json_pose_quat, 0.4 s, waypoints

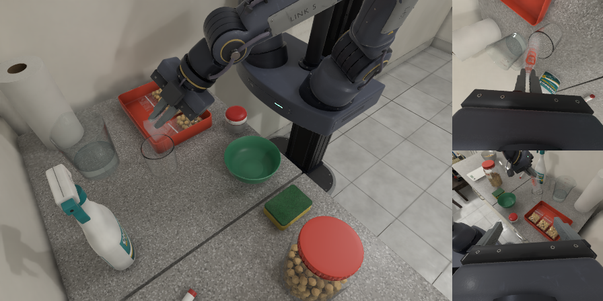R 293 -156 334, 56 59 -58, 74 -67 2, 110. L 589 97 194, 57 -34 -75, -21 82 -54, 7. Camera 711 517 579, -37 -53 -77, -80 59 -2
{"right": {"position": [0.293, -0.156, 0.334], "rotation": [0.178, -0.812, -0.363, -0.421], "gripper": 0.110}, "left": {"position": [0.589, 0.097, 0.194], "rotation": [0.260, -0.185, 0.917, -0.240], "gripper": 0.007}}

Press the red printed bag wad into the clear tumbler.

{"right": {"position": [0.293, -0.157, 0.334], "rotation": [0.178, -0.811, -0.363, -0.422]}, "left": {"position": [0.601, 0.072, 0.194], "rotation": [0.347, -0.014, 0.935, -0.079], "gripper": 0.008}}
